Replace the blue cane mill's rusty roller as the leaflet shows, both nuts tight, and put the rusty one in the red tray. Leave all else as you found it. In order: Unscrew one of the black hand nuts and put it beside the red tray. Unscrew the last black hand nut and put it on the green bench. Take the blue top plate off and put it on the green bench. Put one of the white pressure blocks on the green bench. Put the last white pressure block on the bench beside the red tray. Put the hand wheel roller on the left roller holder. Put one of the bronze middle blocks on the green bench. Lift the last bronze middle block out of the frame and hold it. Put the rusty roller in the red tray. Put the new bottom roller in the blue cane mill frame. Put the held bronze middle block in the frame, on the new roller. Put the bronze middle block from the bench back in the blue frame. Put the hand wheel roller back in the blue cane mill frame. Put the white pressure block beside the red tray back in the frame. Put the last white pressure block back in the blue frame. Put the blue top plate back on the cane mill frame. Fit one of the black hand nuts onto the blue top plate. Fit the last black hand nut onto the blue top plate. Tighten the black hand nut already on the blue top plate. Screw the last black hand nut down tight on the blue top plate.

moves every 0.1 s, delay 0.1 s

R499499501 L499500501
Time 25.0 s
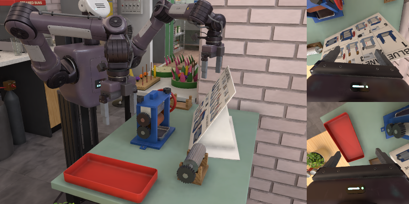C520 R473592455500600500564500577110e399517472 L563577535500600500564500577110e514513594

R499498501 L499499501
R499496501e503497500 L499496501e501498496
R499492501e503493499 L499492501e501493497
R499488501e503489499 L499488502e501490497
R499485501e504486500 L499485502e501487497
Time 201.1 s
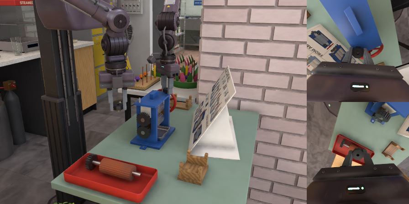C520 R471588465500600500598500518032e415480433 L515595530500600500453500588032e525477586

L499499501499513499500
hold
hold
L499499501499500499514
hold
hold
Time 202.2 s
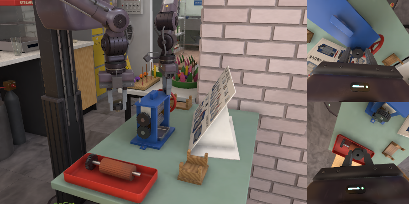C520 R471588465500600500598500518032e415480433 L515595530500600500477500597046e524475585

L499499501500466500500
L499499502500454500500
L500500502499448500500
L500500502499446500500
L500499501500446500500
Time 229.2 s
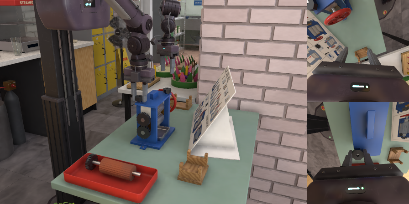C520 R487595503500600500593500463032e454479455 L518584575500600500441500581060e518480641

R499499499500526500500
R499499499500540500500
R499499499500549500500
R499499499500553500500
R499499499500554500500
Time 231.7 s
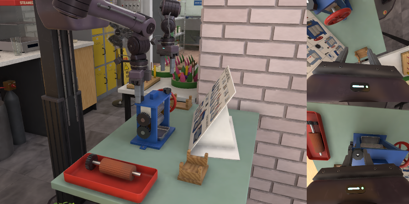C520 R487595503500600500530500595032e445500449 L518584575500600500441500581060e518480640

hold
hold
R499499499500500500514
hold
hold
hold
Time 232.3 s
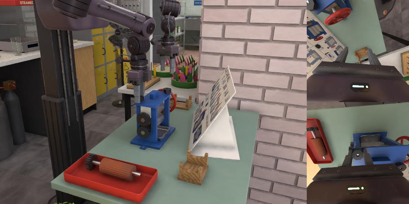C520 R487595503500600500537500593035e445500449 L518583575500600500441500581060e518480641

R498500500500497500500
R498500501500483500500
R498499501500467500500
R498499500500455500500
R498499500500449500500e506486502
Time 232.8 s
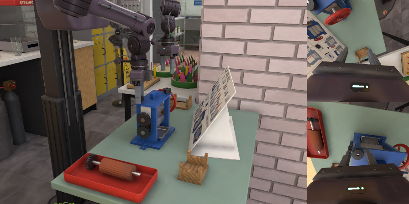C520 R487595503500600499512501599046e446499449 L518584575500600500441500581060e518480641

R499500500500446500500
R499499500500445500500
R498499499500446500500e505486502
R498499500501446500500
R499500500500446500500
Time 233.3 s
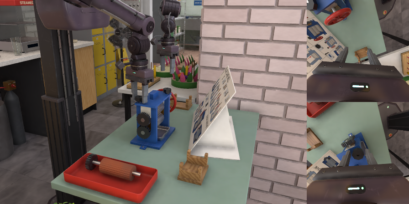C520 R487595503500600499422500563046e449492450 L518584575500600500441500581060e518480640

R499500500500446500500e507486506 Le501500498
R499499499500445500500
R499499499500445500500
R498499500500446500500e506486506
R498499500500446500500
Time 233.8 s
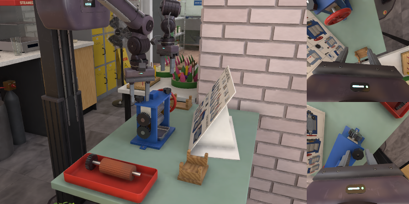C520 R487595503500600500406500465046e452484453 L518584575500600500441500581060e518480641

R498499500500446500500
R499499499501446500500e502495503
R499500500501446500500e498502497
R499499499500446499500e498502497
R498500499500446499500e500501500
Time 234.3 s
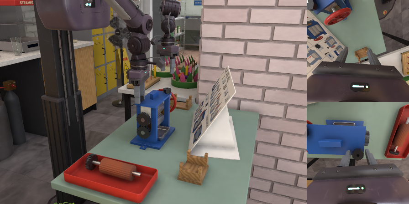C520 R487595503500600500492500400046e453480455 L518583575500600500441500581060e519479640

R498500500500445500500e501498501
R498499500500445500500e500500500
R498499500500447500500e500502500
R498500500500454500500e500503500
R499499500500464500500
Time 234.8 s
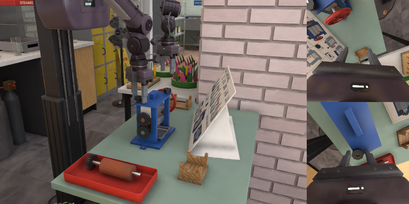C520 R487595503500600500575500434046e453480455 L518584575500600500441500581060e518480641

R499499499500479500500
hold
hold
hold
R498500500500500500460
R498500500500500500460
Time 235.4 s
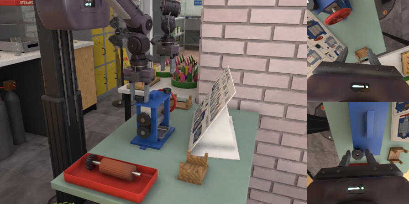C520 R487595503500600500593500463046e454479455 L518584575500600500441500581060e518480641

R499500500500500500460
R499499500500500500460
R499499500500500500490
R499499500500500500490
R499499500500508500490
R499499500500523500500
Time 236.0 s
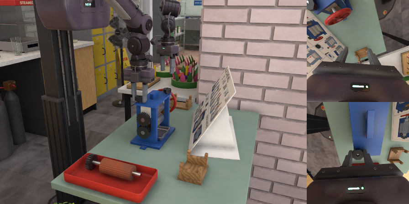C520 R487595503500600500593500463032e454479456 L518584575500600500441500581060e518480641

R499499500500537500500
R499499500500546499500
R499499500500550499500
R499499500500551499500
R499499500500551499500
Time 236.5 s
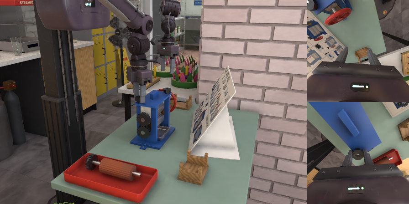C520 R487595503500600500541500409032e450487452 L518584575500600500441500581060e518480641

R499499499500551499500e496512498
R499499499500551499500
R499499499500551500500
R499499499500551500500
R499499499499552500500
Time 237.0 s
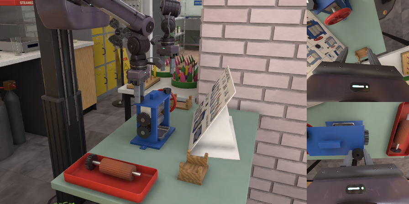C520 R487595503500600500457500410032e448492450 L518584575500600500441500581060e518480641

R499499499499552500500e497511499
R499499499499552500500
R499499499499552500500
R499499499499552500500e501501501
R499499499500548500500e502497501
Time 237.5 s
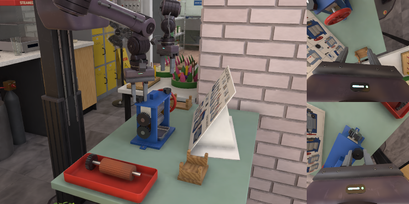C520 R487595503500600500400500492032e445499449 L518583575500600500441500581060e518480641

R499499499500540500500
R499499499499527500500
R499499499500514500500
hold
hold
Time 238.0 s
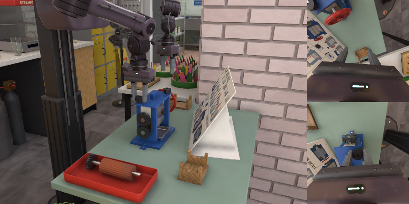C520 R487595503500600500408500540032e445500449 L518583575500600500441500581060e518480641

R499499499500511500500e502497501
R499499499499519500500e505492502
R499499499500521500500
R499499499500519500500e501500501
R499499499500512500500
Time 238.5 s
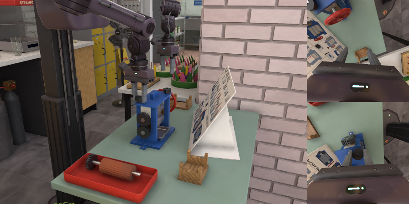C520 R487595503500600500418500558032e446498449 L518584575500600500441500581060e518480640

hold
hold
R499499499500508500528
hold
hold
hold
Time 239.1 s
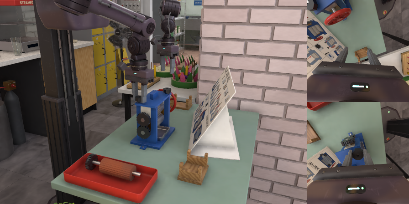C520 R487595503500600500422500562039e446498449 L518584575500600500441500581060e518480641

hold
hold
R498498500
R498486500e502488499
R497474498e502475497
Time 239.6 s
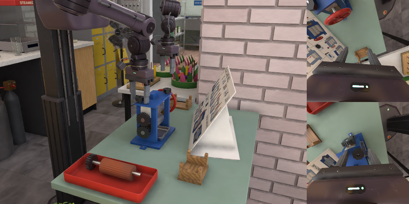C520 R487594503500600500425500566060e445498449 L518584575500600500441500581060e518480641

R492468485e491470489
R486470470e478468481
R479483455500500500500e464476476
R475497445e455488475
R473504442
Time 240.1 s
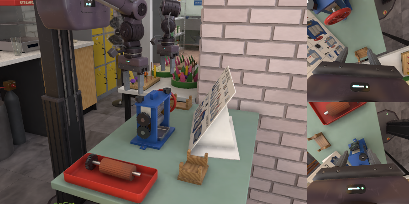C520 R481581488500600500425500566060e436484441 L518584575500600500441500581060e518480641

R476504445
R480503457
R487502471
R493501486
hold
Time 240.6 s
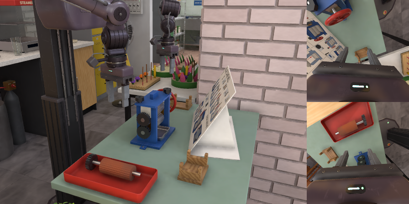C520 R470583464500600500425500566060e412483432 L517583575500600500441500581060e518480640

hold
hold
hold
hold
R499499501
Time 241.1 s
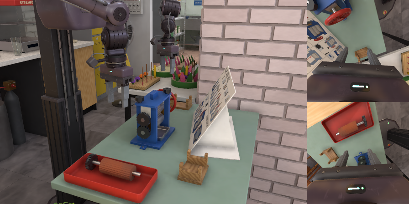C520 R470583464500600500425500566060e412483432 L518583575500600500441500581060e518480640

hold
hold
hold
hold
hold
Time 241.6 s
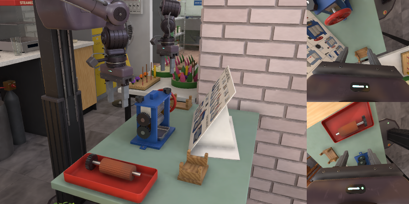C520 R471583465500600500425500566060e412483432 L518583575500600500441500581060e518480640

done
